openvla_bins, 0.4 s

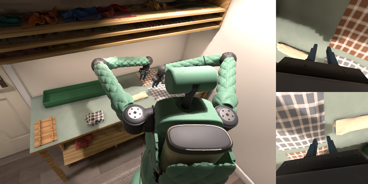R 163 -59 1473, -26 65 71, -82 24 -52, 31. L 44 -136 1552, -26 77 59, 83 -13 54, 31. Base. Camera 1045, 4 -74 -68

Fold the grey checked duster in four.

168 126 136 129 106 84 73 135 136 121 142 100 86 72 128 128 128
